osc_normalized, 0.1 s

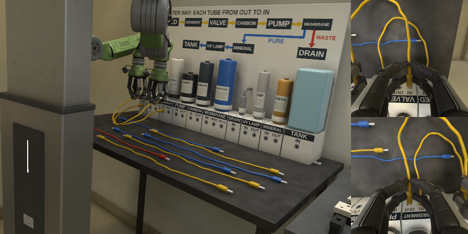R 482 32 116, -1 4 -100, 17 99 4, 0, tips 19 -8 147, 18 9 148, -18 11 146, -18 -12 146. L 503 160 117, -3 -4 -100, 22 97 -4, 0, tips 19 7 148, 18 -9 148, -18 -12 146, -18 12 146. Base. Camera -670 -747 351, 85 49 -21, 52 -85 9

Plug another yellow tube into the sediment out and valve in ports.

[0.024, -0.003, -0.080, -0.004, -0.023, 0.003, 1.00, 0.000, 0.000, 0.000, 0.000, 0.000, 0.000, 0.000, 0.000, 0.000, 0.000, 0.000, 0.000, 0.025, -0.004, -0.083, -0.009, -0.019, 0.006, 0.99, 0.000, 0.000, 0.000, 0.000, 0.000, 0.000, 0.000, 0.000, 0.000, 0.000, 0.000, 0.000, 0.000, 0.000, 0.000]
